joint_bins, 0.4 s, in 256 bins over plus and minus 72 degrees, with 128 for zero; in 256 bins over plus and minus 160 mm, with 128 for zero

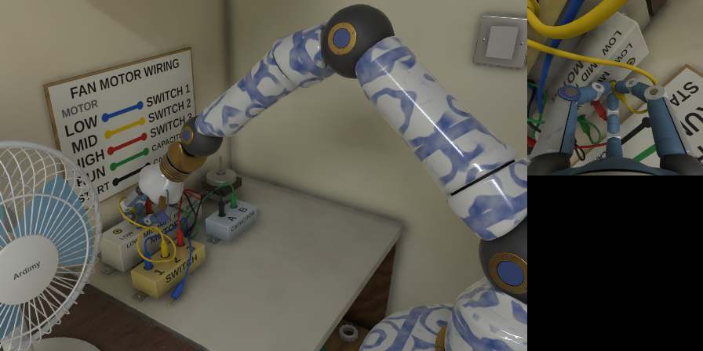R joints 19 49 20 86 6 10 -31, 747 -12 85, 62 16 -76, 74 20 64, 8, tips 0 -15 145, 11 2 143, -10 2 143. Torso joints 526. Base. Camera 74 531 586, 49 -75 -45, -83 -55 0

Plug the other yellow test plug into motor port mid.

128 126 128 128 128 129 128 63 128 127 128 142 137 135 110 140 137 128 128 128 128
